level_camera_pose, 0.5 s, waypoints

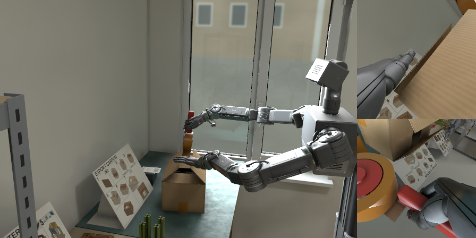R 52 583 1956, -84 34 42, -37 20 -91, 0, tips 16 33 102, 18 49 105, 4 32 92, -8 25 88, -17 30 81. L 59 704 1586, -37 88 29, 69 47 -54, 24, tips 47 -87 63, 23 -120 82, 4 -128 86, -15 -122 82, -33 -103 71. Base. Camera 1714, 1 26 96, 100 -2 0
R513646739416534542463520409000t500500500i500500500m500500500r500500500l500500500 L515676647463588529569547446024t500500500i500500500m500500500r500500500l500500500 B500500500

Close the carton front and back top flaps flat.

R512648735418538543462520410001t500522490i499491497m499493493r500496496l502497497 L515686646463588528570547446025
